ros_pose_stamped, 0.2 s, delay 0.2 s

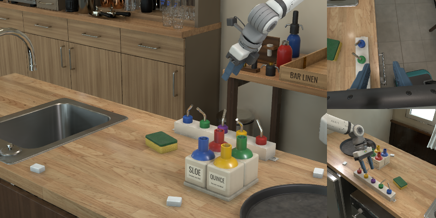R 452 -326 212, -13 -50 -85, -99 11 9, 47. Base. Camera 1950 439 693, -78 -53 -34, -56 83 -1
pose: {position: {x: 0.4524, y: -0.3261, z: 0.2122}, orientation: {x: 0.651, y: -0.709, z: 0.146, w: 0.227}}
gripper: {position: 0.0472}
base: {forward: 0.0000, left: 0.0000, turn_left: 0.000}

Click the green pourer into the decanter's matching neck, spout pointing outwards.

pose: {position: {x: 0.5087, y: -0.3497, z: 0.1481}, orientation: {x: 0.609, y: -0.761, z: 0.132, w: 0.180}}
base: {forward: 0.0003, left: 0.0000, turn_left: 0.000}
